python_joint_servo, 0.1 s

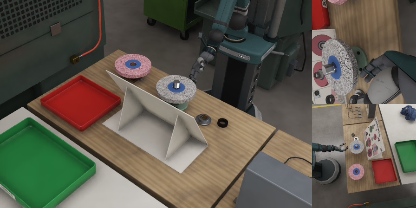R joints -8 10 134 -23 148, 609 85 113, 89 45 3, 24 -40 -89, 42, tips 15 18 124, 21 76 125, 4 75 125. Torso joints 471. Base. Camera 1904 761 1180, -62 -43 -65, -59 80 4
arm.servo_j([-0.145, 0.168, 2.332, -0.397, 2.578])
arm.gripper.move(0.042)
arm.move_thumb(0.015, 0.018, 0.124)
arm.move_index(0.021, 0.076, 0.125)
arm.move_middle(0.004, 0.075, 0.125)
torso.move(0.471)
base.move(0.000, 0.000, 0.000)

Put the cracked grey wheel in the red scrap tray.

arm.servo_j([-0.113, 0.212, 2.367, -0.512, 2.843])
arm.gripper.move(0.043)
